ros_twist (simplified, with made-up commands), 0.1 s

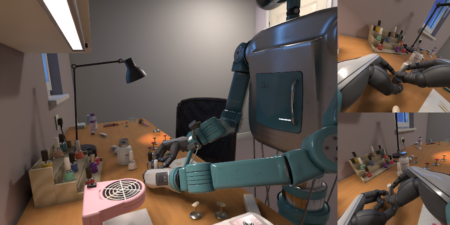R 553 -61 52, 71 33 -62, 42 -91 0, 13, tips 15 27 124, 15 66 126, 6 44 74. L 558 -51 19, -15 -87 -47, -99 17 0, 21, tips 15 -22 124, 15 -72 125, 7 -44 74. Camera 668 566 339, -25 -95 -17, -96 26 -5

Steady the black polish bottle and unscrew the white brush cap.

right_twist: {linear: {x: -0.001, y: 0.004, z: 0.000}, angular: {x: 0.03, y: -0.05, z: -0.43}}
right_gripper: {position: 0.013}
right_thumb: {thumb_x: 0.000, thumb_y: 0.000, thumb_z: 0.000}
right_index: {index_x: 0.000, index_y: 0.000, index_z: 0.000}
right_middle: {middle_x: 0.000, middle_y: 0.000, middle_z: 0.000}
left_twist: {linear: {x: 0.000, y: 0.000, z: 0.000}, angular: {x: 0.00, y: 0.00, z: 0.00}}
left_gripper: {position: 0.021}
left_thumb: {thumb_x: 0.000, thumb_y: 0.000, thumb_z: 0.000}
left_index: {index_x: 0.000, index_y: 0.000, index_z: 0.000}
left_middle: {middle_x: 0.000, middle_y: 0.000, middle_z: 0.000}
